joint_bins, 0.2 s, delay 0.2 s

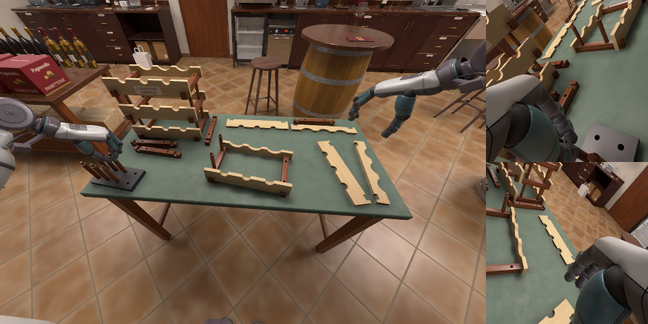R joints 119 77 -86 112 96 -58 -5, 669 -356 275, 0 0 -100, 77 64 1, 84, tips 21 5 153, 30 110 155, 6 110 154. L joints 23 64 16 103 90 -77 -42, 587 544 121, 1 0 -100, -68 73 0, 2, tips 22 -45 153, 30 -62 153, 6 -71 155. Torso joints 441. Base. Head 5 50. Camera 211 7 592, 64 5 -77, 8 -100 0

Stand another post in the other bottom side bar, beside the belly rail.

128 128 128 128 128 128 128 182 128 128 128 128 128 128 128 128 128 131 131 127 142 128 127 142 0 128 128 128 128 128 128 128 128 128 128 128 128 128 128 128
